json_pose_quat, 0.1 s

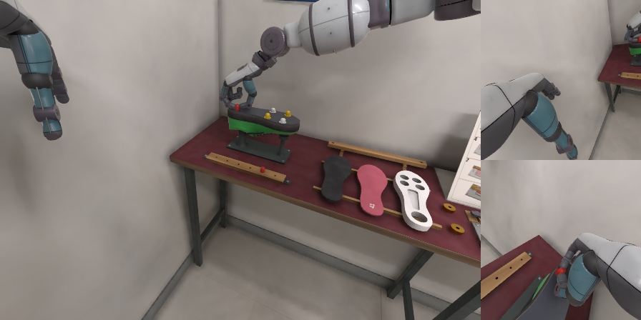R 782 -216 158, -2 -1 -100, 66 75 -2, 2, tips 24 42 133, 27 74 135, 9 55 79. L 537 269 337, 0 0 -100, -100 0 0, 119, tips 21 13 152, 30 -130 154, 6 -130 154. Base. Camera 86 195 497, 69 -43 -58, -50 -86 4
{"right": {"position": [0.782, -0.216, 0.158], "rotation": [0.005, -0.352, -0.936, 0.009], "gripper": 0.002, "thumb": [0.024, 0.042, 0.133], "index": [0.027, 0.074, 0.135], "middle": [0.009, 0.055, 0.079]}, "left": {"position": [0.537, 0.269, 0.337], "rotation": [0.000, -0.707, 0.707, 0.000], "gripper": 0.119, "thumb": [0.021, 0.013, 0.152], "index": [0.030, -0.130, 0.154], "middle": [0.006, -0.130, 0.154]}, "base": [0.000, 0.000, 0.000]}

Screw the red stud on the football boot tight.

{"right": {"position": [0.781, -0.216, 0.158], "rotation": [0.003, -0.448, -0.894, 0.006], "gripper": 0.000, "thumb": [0.025, 0.047, 0.131], "index": [0.028, 0.069, 0.133]}, "left": {"position": [0.537, 0.270, 0.336]}}
